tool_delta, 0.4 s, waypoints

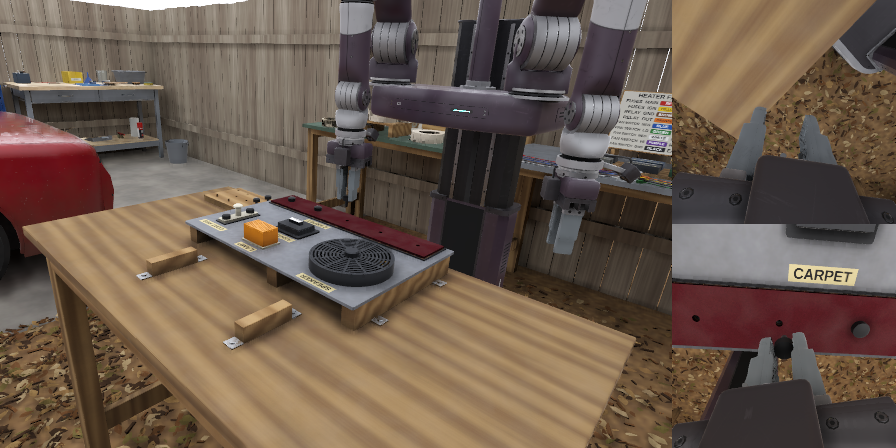R 40 289 981, 0 100 1, -88 0 47, 18. L 412 280 711, 0 100 0, 20 0 98, 35. Base. Camera 413, 2 35 94, 100 -5 0

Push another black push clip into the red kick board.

R504494522501500500482 L501501500500501500500 B500500500
